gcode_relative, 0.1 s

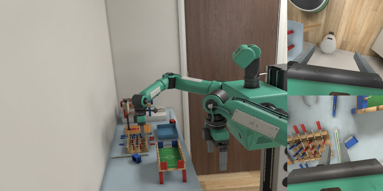R 630 -180 911, 0 0 -100, 5 100 0, 24. L 395 436 1071, 0 0 -100, 0 100 0, 110. Base. Camera 665 1196 1550, -4 -96 -28, -99 7 -9

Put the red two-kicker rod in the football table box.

T1 G91 G1 X5.4 Y-15.5 Z-14.6 A-0.1 B-0.1 C-0.2 S24.4
